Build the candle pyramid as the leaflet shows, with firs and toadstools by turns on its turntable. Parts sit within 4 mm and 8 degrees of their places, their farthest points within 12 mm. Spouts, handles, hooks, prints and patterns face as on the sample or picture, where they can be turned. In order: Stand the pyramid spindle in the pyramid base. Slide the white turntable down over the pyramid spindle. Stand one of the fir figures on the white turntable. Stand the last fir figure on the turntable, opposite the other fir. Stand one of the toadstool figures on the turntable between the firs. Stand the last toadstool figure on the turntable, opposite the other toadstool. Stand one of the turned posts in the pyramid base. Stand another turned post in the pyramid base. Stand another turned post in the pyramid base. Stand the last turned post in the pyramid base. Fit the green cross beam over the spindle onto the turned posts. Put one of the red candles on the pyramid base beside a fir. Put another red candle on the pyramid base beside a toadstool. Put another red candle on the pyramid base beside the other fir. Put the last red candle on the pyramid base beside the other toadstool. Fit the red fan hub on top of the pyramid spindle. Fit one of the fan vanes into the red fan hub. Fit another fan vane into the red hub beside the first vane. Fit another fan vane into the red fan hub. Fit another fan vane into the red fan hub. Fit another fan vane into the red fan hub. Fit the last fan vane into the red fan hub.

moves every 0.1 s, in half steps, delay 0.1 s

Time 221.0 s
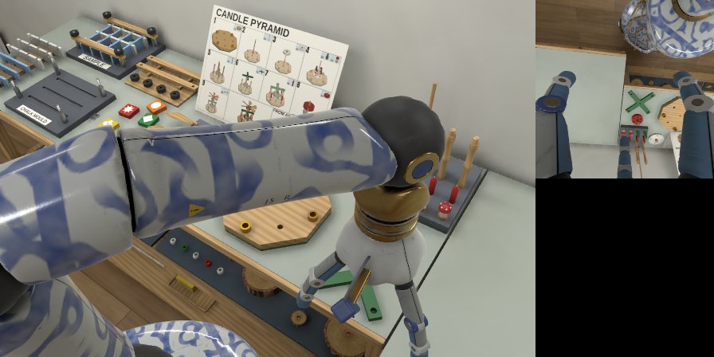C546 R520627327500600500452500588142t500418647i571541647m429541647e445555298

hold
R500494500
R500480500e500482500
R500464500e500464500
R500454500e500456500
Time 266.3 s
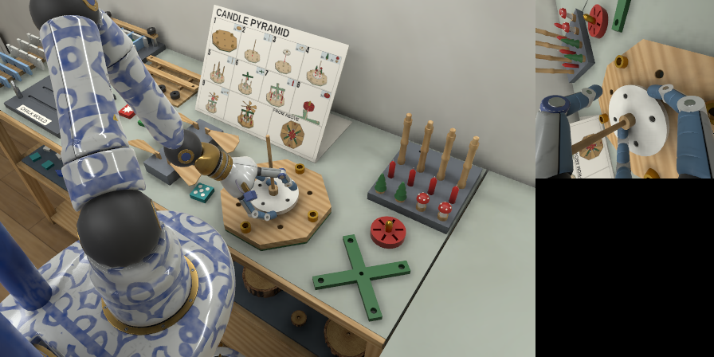C546 R489697434570570510429570510073t500456647i538523647m459520646e416578425

Ri475494493m530501493
hold
Rm531501493
Rm531502493
Rm532502493
Rm532503493
hold
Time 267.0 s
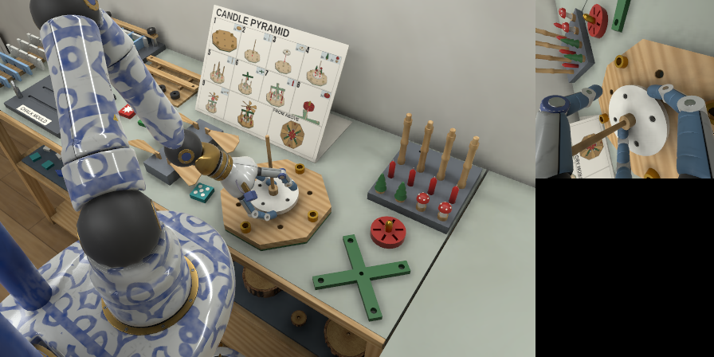C546 R489697435570571510429569510073t500456647i538522647m459520646e416577425

Rt500497500i478496494m531505493
Rt500491500i483499496m526508495
Rt500490500i486501497m523510496
Ri487501497m522511496
R499500496498500501500i489501498m520512497
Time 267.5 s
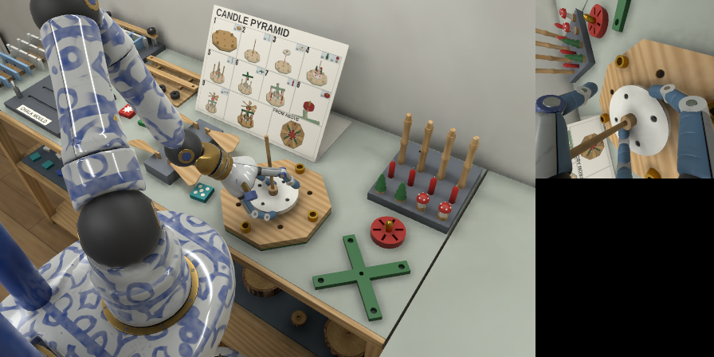C546 R489697435570570510429570511081t500447647i539525646m460522646e416577425

Ri490500498m519513497
Ri491500498m517513497
Ri492500499m515514498
Ri493500499m514515498
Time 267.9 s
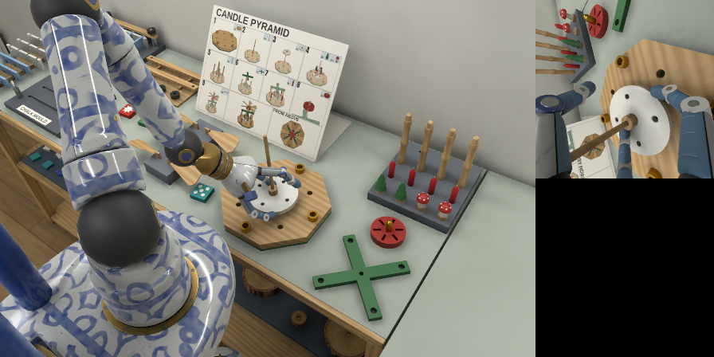C546 R490697435570570511429569511083t500446647i540526646m460523646e417577425

Ri495500500m513515498
Ri496500500m512515498
Ri498500500m511515498
Ri499500500m509516499
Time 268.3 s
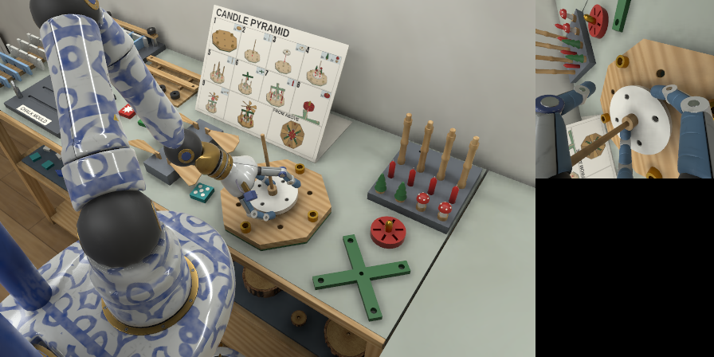C546 R489696435570570511429569512084t500446647i540527646m459525646e417577424

Ri500501500m508516499
Ri501501500m507516499
Ri503501500m506516499
Ri503501500m505516499
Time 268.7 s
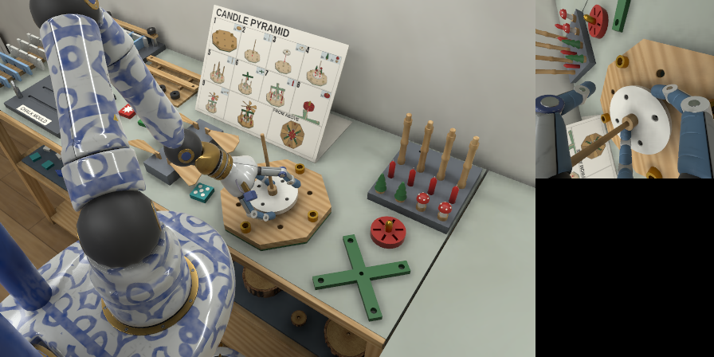C546 R489696435570570511429569512086t500446647i541527646m459526646e417577424

Ri505501501m504517500
Ri504500500m503517500
Ri503500500m502517500
Rm501516500
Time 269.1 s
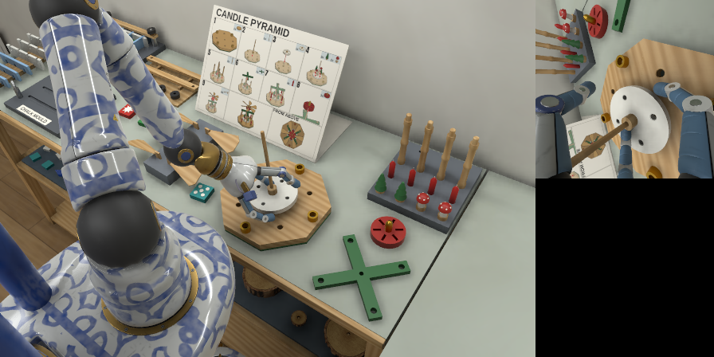C546 R489696434570570511429569512090t500446647i546527647m457528647e417577424

Rm501515499
Rm500515499
R497498499
R491490497m499514499
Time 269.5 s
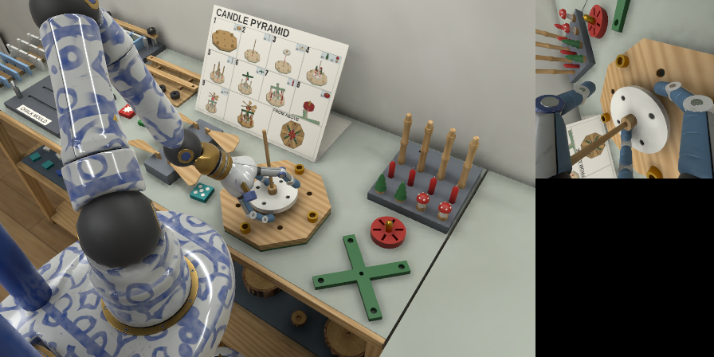C546 R489696434570571511429569511091t500446647i547527647m456529647e417576424

R484480497m499513499e470486480
R480470498m498508500e469478470
R480472498m498499500
R487480498m498489501
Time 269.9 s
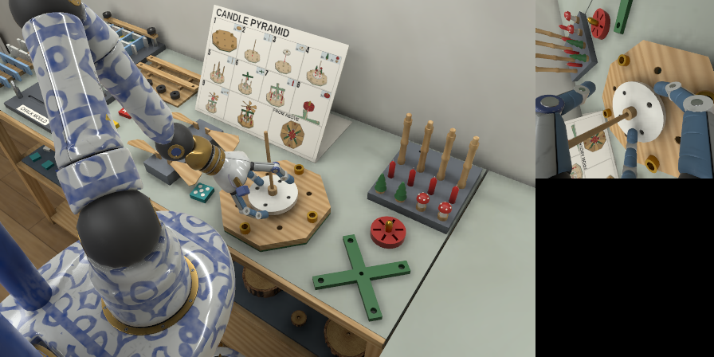C546 R485692434570571510428569510097t500446647i547527647m455542646e412573420

R496488499m498487501
Rm499490500
R500500500
hold
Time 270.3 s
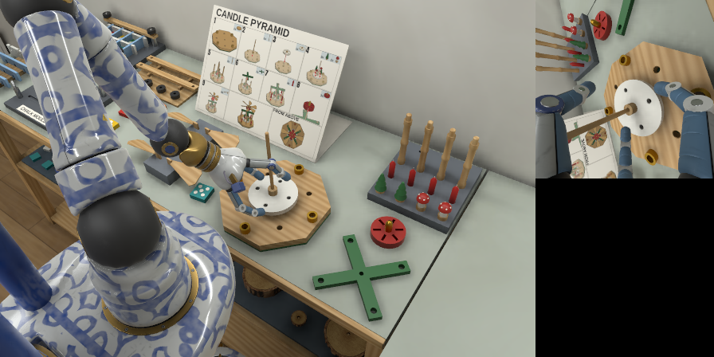C546 R484690433570571510429569510093t500446647i547527647m453528647e411570417

R500498500t500501500i498498500m502498500
R500484500t500507500i493495500m506496500
R501468502t500511500i490494500m510494500
R501444504t500511500i490494500m510494500
R504420507502500499500t500512500i490494500m510494500
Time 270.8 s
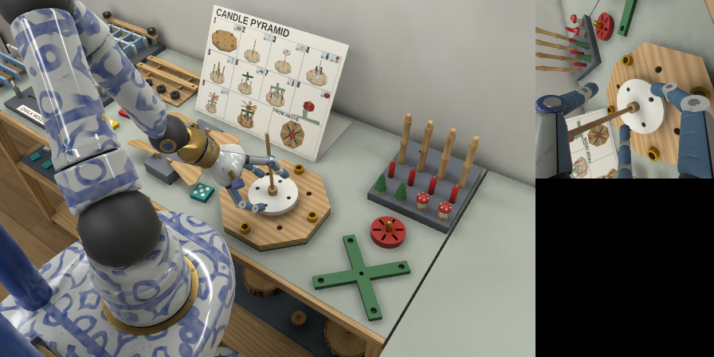C546 R484686434570571510429569510080t500452647i541524647m458524647e412567414

R508402512503502501500t500512500i490494500m510494500
R512394517503504503500t500512500i490494500m510494500
R519392525504504505500t500503499i496498499m503498499
R528396533504506507500t500507498i491495498m508495498
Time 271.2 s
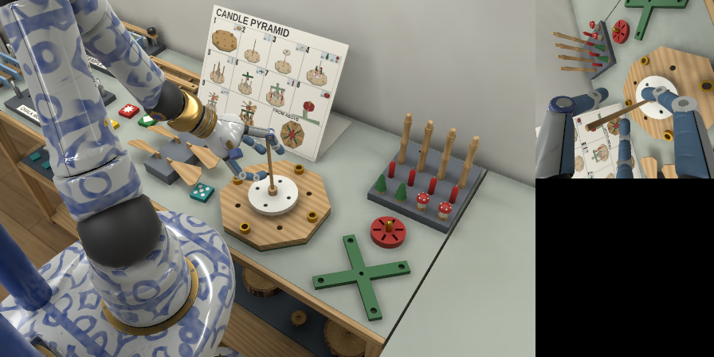C546 R485666436569572510427568512052t500467647i530517647m470517647e423551395

R538406545506510511500t500503500i497499500m503498500
R547422554507512515500t500504499i497498499m504498499
R554446556509512516500t500499501i501501501m499500501
R558470555510514518500t500499501m500500501
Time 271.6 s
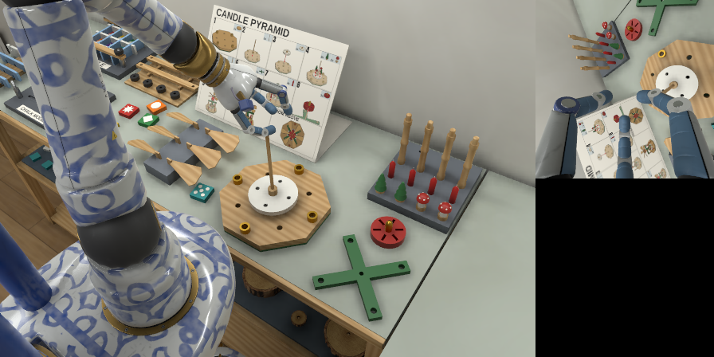C546 R493647444563578508423560520041t500472646i524514646m475514646e434545382

R565494550509518520500t500499501
R574514545509518522500
R580534539510520524500
R585550529511524526500
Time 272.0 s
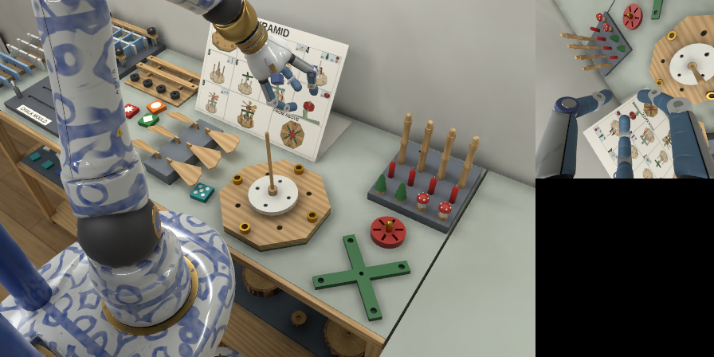C546 R506644455551586506418546533042t500471647i525515647m475514647e439548392

R587564516511524526500
R587572501508524525500e582548551
R584574485506524525500e586552539
R582574475506526525500e592554525
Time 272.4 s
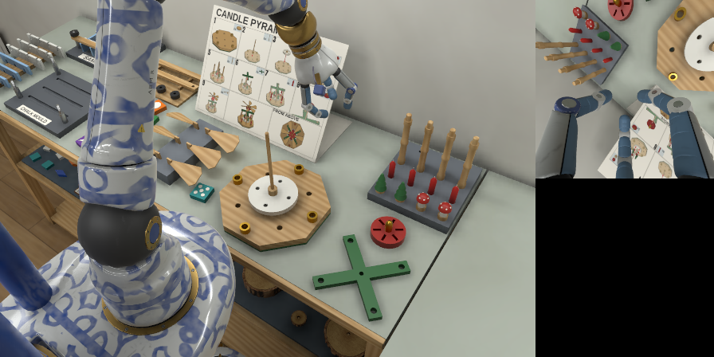C546 R525657459534594504418528550042t500471647i525515647m475514647e455558406

R581572463506526523500e594554512
R577570452504524524500e591554502
R574566444503522522500
R571562439500522521500
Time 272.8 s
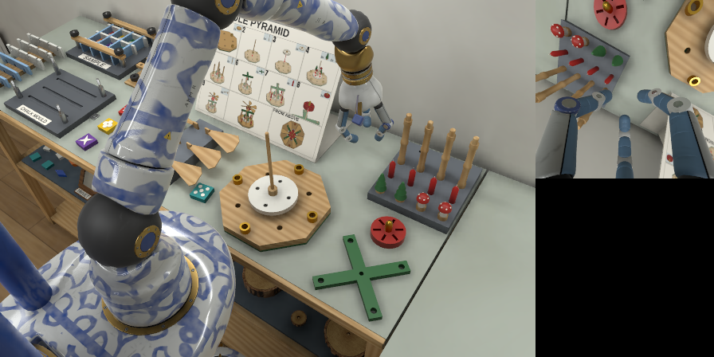C546 R542673452517599502426512566042t500471647i525515647m475514647e475570409

R562554440499520517500
R553546443501516515500
R536532457501510510500
R522520472500506506500
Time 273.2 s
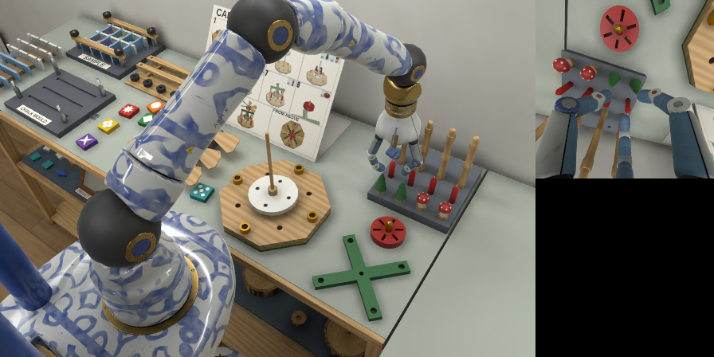C546 R555685439503600500435502576042t500471647i525515647m475514647e491582406

R510510486499504503500
hold
hold
R500498500
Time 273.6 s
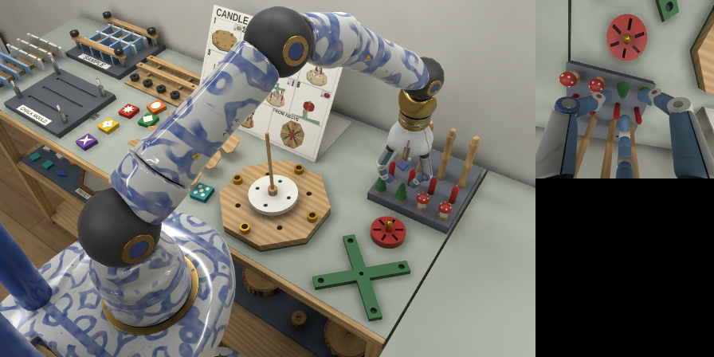C546 R558688435500600500438500578042t500471647i525515647m475514647e495586404

hold
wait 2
R502510499499500498500t500505500i496497500m505497500
R504522501
R504534501499500498500t500505500i496497500m505497500
